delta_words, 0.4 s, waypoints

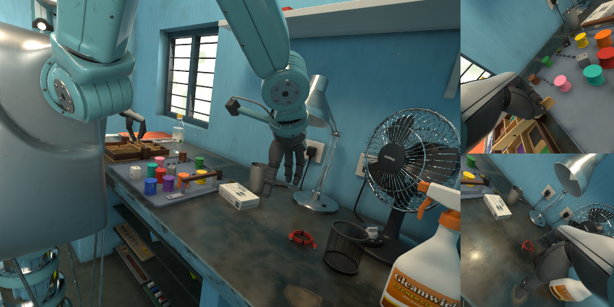R 127 171 452, 0 100 0, 60 0 80, 96, tips 15 -12 123, 21 106 124, 4 106 125. L -379 251 1009, 6 100 2, -85 6 -52, 0, tips 16 -39 124, 20 -53 126, 4 -53 124. Base. Camera 376, 3 25 97, 99 -13 0

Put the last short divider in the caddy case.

R right 0 tipaway 0 L left 61 down 23 away 65 ccw 15t503480492i500515493m500505498 B500500500
